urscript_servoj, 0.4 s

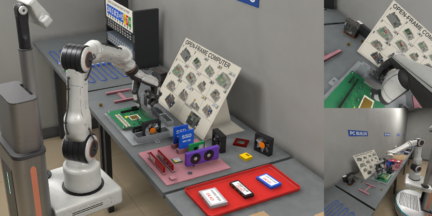R joints -37 -2 115 -47 52 49, 525 265 881, -3 1 -100, 100 -9 -3, 42, tips 22 35 177, 33 98 178, 9 98 178, -14 57 94, -31 55 84. Torso joints 326. Base. Camera -632 -1629 1888, 50 76 -42, 83 -55 0
servoj([-0.6439, -0.0276, 2.0012, -0.8225, 0.9001, 0.8480])
rq_move(176)
set_thumb([0.022, 0.035, 0.177])
set_index([0.033, 0.098, 0.178])
set_middle([0.009, 0.098, 0.178])
set_ring([-0.014, 0.057, 0.094])
set_little([-0.031, 0.055, 0.084])
set_torso([0.326])
set_base([0.000, 0.000, 0.0000])

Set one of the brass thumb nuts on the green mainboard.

servoj([-0.6437, -0.0269, 1.9995, -0.8216, 0.9015, 0.8461])
rq_move(134)
set_thumb([0.021, 0.006, 0.179])
set_index([0.027, 0.131, 0.181])
set_middle([0.007, 0.068, 0.146])
set_little([-0.030, 0.056, 0.084])
